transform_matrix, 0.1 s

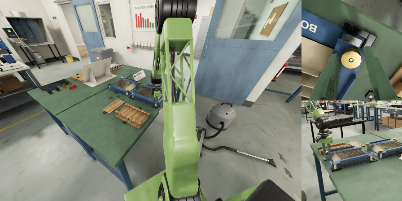R 666 -216 51, 0 0 -100, -95 30 0, 36. Base. Camera 18 156 628, 72 -35 -60, -44 -90 0
matrix: -0.304 -0.953 -0.002 0.666 -0.953 0.304 -0.004 -0.216 0.004 0.001 -1.000 0.051; gripper: 0.036
base: 0.000 0.000 0.000

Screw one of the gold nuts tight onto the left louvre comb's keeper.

matrix: 0.040 -0.999 0.000 0.666 -0.999 -0.040 -0.004 -0.217 0.004 0.001 -1.000 0.051
